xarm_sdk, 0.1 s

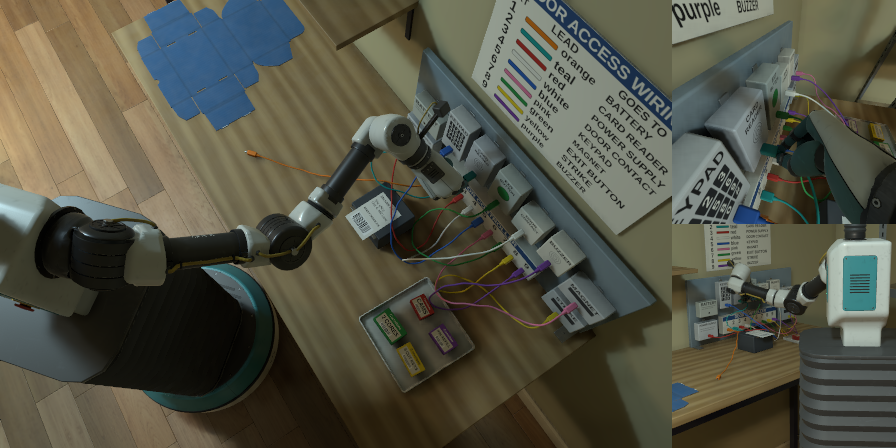R 434 -739 191, 41 -40 -82, -69 -72 1, 0, tips 12 43 124, 16 58 127, 7 45 63, -10 43 56, -22 42 51. Base. Camera -108 -664 1216, 33 15 -93, 29 -95 -5
arm.set_servo_cartesian([433.7, -738.9, 190.7, 179.4, -34.8, -43.2])
arm.set_gripper_position(0)
arm.move_thumb(11.8, 42.9, 123.8)
arm.move_index(15.6, 57.7, 126.8)
arm.move_middle(6.7, 45.2, 62.8)
arm.move_ring(-10.1, 42.6, 56.0)
arm.move_little(-21.9, 41.6, 50.6)
base.move(0.0, 0.0, 0.0)

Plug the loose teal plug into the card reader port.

arm.set_servo_cartesian([435.6, -739.7, 190.7, 179.8, -35.5, -42.4])
arm.set_gripper_position(3)
arm.move_thumb(18.0, 70.6, 110.5)
arm.move_index(22.1, 24.7, 110.8)
arm.move_ring(-10.6, 42.1, 56.5)
arm.move_little(-21.4, 41.3, 51.2)
base.move(0.1, -0.1, 0.0)
